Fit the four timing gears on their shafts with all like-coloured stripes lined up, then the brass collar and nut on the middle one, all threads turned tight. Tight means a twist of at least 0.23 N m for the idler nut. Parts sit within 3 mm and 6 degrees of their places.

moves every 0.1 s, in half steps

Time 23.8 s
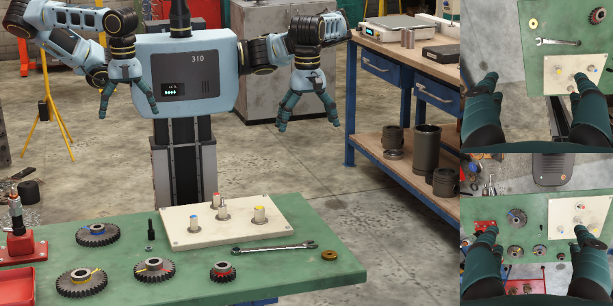C519 R431612670500600500598500519112t519434631i519566631m481566631r481434631e363557706 L541617647500600500402500481112t519566631i519434631m481434631r481566631e565574720

R499500502 L499498502
B504503501
B514509503
L502502501 B526518506
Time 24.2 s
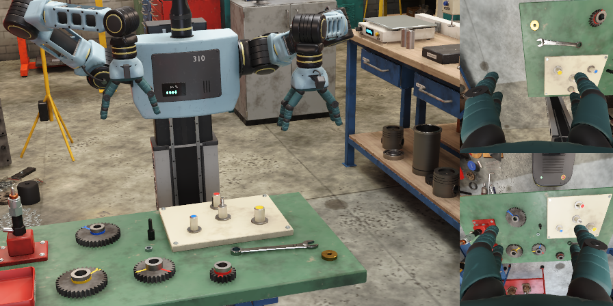C519 R433611668500600499598500519112t519434631i519566631m481566631r481434631e365557703 L544616646501600500402500481112t519566631i519434631m481434631r481566631e567574718

B536525509
R513500494 L513508494 B541529510
B541528510
B535524508
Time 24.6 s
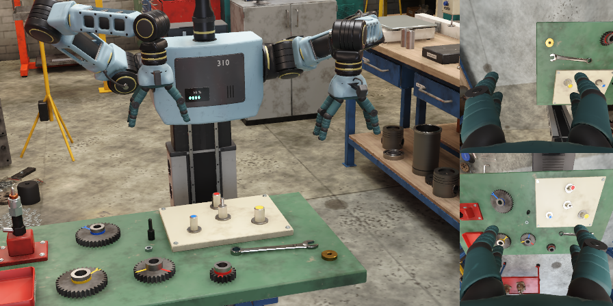C519 R452612652499600500598500522112t519434631i519566631m481566631r481434631e382557686 L562618633500600501402500478112t519566631i519434631m481434631r481566631e582574707

B524517506
B511508503
hold
hold
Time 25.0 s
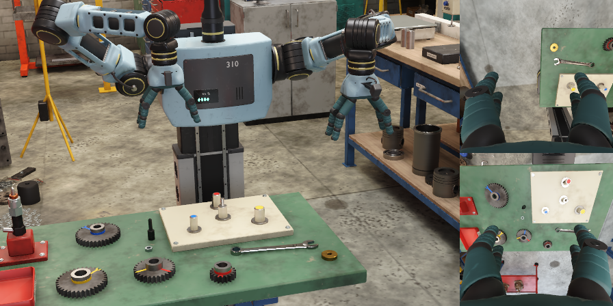C519 R458611648500600500597500523112t519434631i519566631m481566631r481434631e388557681 L569617630500600500403500477112t519566631i519434631m481434631r481566631e590574703

hold
hold
hold
hold
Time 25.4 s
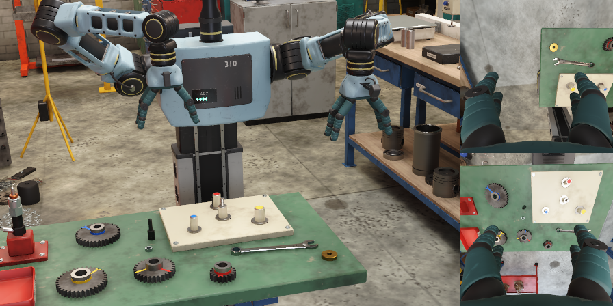C519 R458612647500600500597500523112t519434631i519566631m481566631r481434631e388557680 L569617630500600500403500477112t519566631i519434631m481434631r481566631e589574703

hold
hold
hold
hold
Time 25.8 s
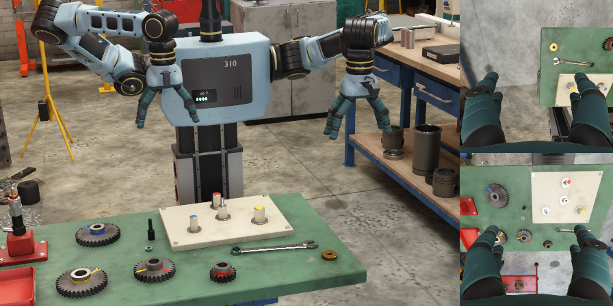C519 R457611648500600500597500523112t519434631i519566631m481566631r481434631e388557680 L568617630500600500403500477112t519566631i519434631m481434631r481566631e589574703

hold
hold
R494496499499500497500
R485490494497500494500
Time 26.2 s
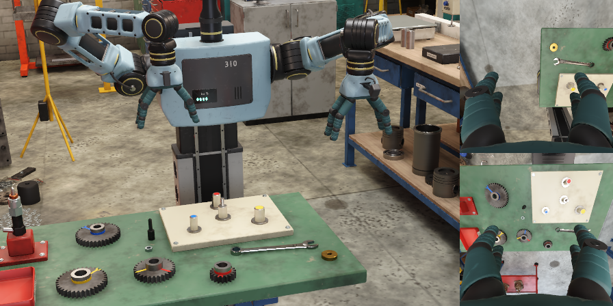C519 R458611648500600500597500523112t519434631i519566631m481566631r481434631e388557680 L569617630500600500403500477112t519566631i519434631m481434631r481566631e589574703

R472482484493498489500e472508521
R459474471490496482500e459514534
R445466463486494476500e446522545
R434462459483492469500e433538551
